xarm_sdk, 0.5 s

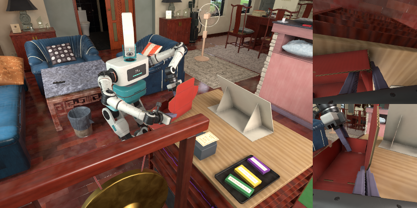R 606 -100 909, 1 93 -38, 100 -2 -2, 3. L 518 97 883, 45 1 -89, 0 100 1, 32. Base. Camera 1247 -995 1680, -57 63 -53, 74 67 0
right.set_servo_cartesian([605.6, -100.0, 909.2, -176.3, -67.8, 85.6])
right.set_gripper_position(17)
left.set_servo_cartesian([517.8, 97.3, 882.8, 179.7, 26.8, -179.9])
left.set_gripper_position(214)
base.move(0.0, 0.0, 0.0)

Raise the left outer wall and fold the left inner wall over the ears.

right.set_servo_cartesian([600.7, -95.7, 905.2, -175.0, -67.9, 85.4])
right.set_gripper_position(0)
left.set_servo_cartesian([518.8, 110.0, 886.4, 179.5, 26.9, -179.8])
left.set_gripper_position(80)
base.move(0.1, -0.1, 0.0)
